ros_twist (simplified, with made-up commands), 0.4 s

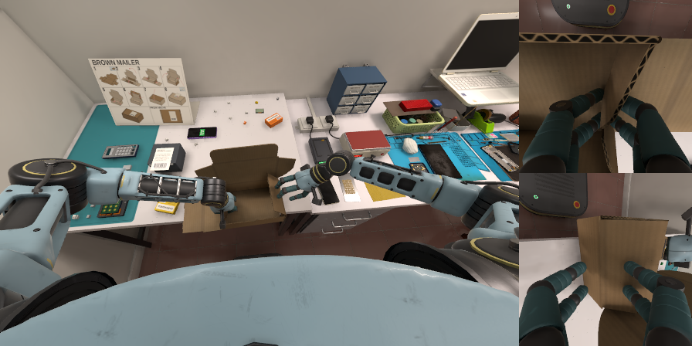R 362 -122 899, -3 63 -78, -4 78 63, 47, tips 18 -32 131, 19 31 131, -19 32 131, -19 -33 131. L 353 106 821, 15 0 -99, -6 100 -1, 0, tips 18 5 131, 19 -8 131, -19 -5 130, -19 9 131. Base. Camera 117 -6 1486, 50 -4 -87, -8 -100 0

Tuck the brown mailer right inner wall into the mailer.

right_twist: {linear: {x: -0.001, y: 0.004, z: 0.002}, angular: {x: 0.00, y: 0.00, z: 0.00}}
right_gripper: {position: 0.050}
right_thumb: {thumb_x: 0.000, thumb_y: 0.000, thumb_z: 0.000}
right_index: {index_x: 0.000, index_y: 0.003, index_z: -0.001}
right_middle: {middle_x: 0.000, middle_y: 0.000, middle_z: 0.000}
right_ring: {ring_x: 0.000, ring_y: 0.000, ring_z: 0.000}
left_twist: {linear: {x: 0.000, y: 0.000, z: 0.000}, angular: {x: 0.00, y: 0.00, z: 0.00}}
left_gripper: {position: 0.000}
left_thumb: {thumb_x: 0.000, thumb_y: 0.000, thumb_z: 0.000}
left_index: {index_x: 0.000, index_y: 0.000, index_z: 0.000}
left_middle: {middle_x: 0.000, middle_y: 0.000, middle_z: 0.000}
left_ring: {ring_x: 0.000, ring_y: 0.000, ring_z: 0.000}
cmd_vel: {linear: {x: 0.000, y: 0.000}, angular: {z: 0.000}}
